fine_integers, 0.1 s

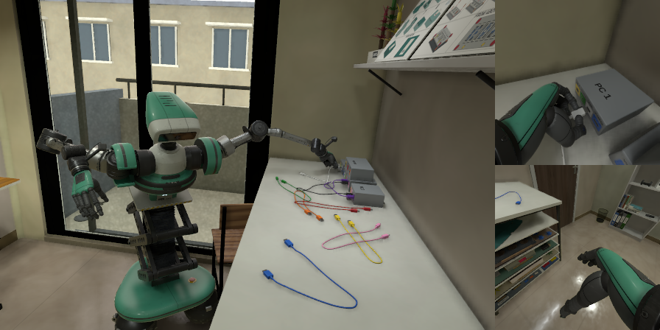R 416 -337 72, 15 44 -88, 94 -34 -1, 96, tips 15 -12 123, 21 106 124, 4 106 125, -13 107 122, -28 104 102. L 299 943 22, 46 42 -78, 68 -73 1, 4, tips 18 -32 107, 19 -59 108, 6 -44 68, -10 -41 60, -21 -40 55. Base. Camera 1568 -481 568, -81 51 -29, 52 85 5
41611,-33677,7178,-22930,-16058,-5560,9600,1496,-1204,12306,2110,10565,12424,396,10633,12532,-1254,10669,12162,-2814,10436,10222,29938,94341,2240,-25650,-10202,-9074,395,1822,-3244,10655,1867,-5904,10786,647,-4374,6760,-994,-4104,6032,-2118,-3987,5468,0,0,0

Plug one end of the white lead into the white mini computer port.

41628,-33689,7156,-22930,-16057,-5557,9600,1492,-1200,12307,2112,10562,12425,393,10631,12533,-1256,10666,12164,-2815,10434,10224,30033,94468,2202,-25631,-10203,-9076,82,1788,-3360,10554,1912,-5459,10576,648,-4374,6772,-1007,-4101,6037,-2072,-3990,5469,2,-8,-1
